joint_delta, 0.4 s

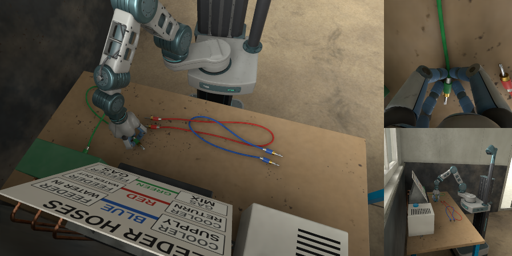R joints 69 -50 25 114 0 42 -127, 458 -275 19, 0 0 -100, -30 95 0, 19, tips 0 -14 159, 17 0 158, 0 25 158, -26 0 158. Torso joints 585. Base. Camera 790 71 830, -45 -12 -88, -19 98 -4

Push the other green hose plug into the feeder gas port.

R500500501500499500500496t500504499i493500500m500499500r501500500 B500500500
